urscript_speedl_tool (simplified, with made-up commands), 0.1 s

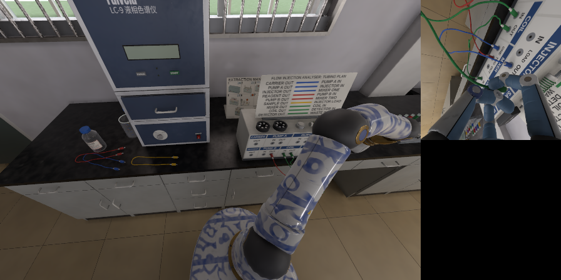R 588 538 454, -2 89 45, -1 -45 89, 14, tips 0 28 103, 7 0 126, -9 0 126. Base. Head -5 47. Camera 748, 0 73 68, 100 0 0

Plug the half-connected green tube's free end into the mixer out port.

speedl(in_tool([-0.087, -0.006, 0.086, 0.00, 0.00, 0.00]), a=5)
rq_move(233)
set_thumb([0.000, 0.000, 0.000])
set_index([0.000, 0.000, 0.000])
set_middle([0.000, 0.000, 0.000])
set_base([0.000, 0.000, 0.00])
set_head([0.00, 0.00])
